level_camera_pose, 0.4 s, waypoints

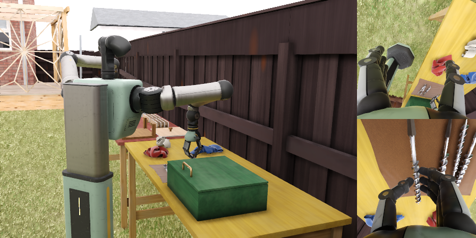R 88 547 1857, 1 100 1, -95 1 -32, 11, tips 0 -15 144, 23 13 146, 0 13 147, -23 13 146. L -432 342 2203, 0 100 -1, 83 1 56, 126, tips 0 76 145, 23 -74 147, 0 -74 147, -23 -74 147. Base. Camera 634, 0 18 98, 100 -1 0
R522637714501600501405501468011t500500500i500500500m500500500r500500500 L392585801500600499583501556126t500500500i500500500m500500500r500500500 B500500500

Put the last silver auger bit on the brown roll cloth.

R513644713501600501405501469000t500516494i500491497m500492497r500492497
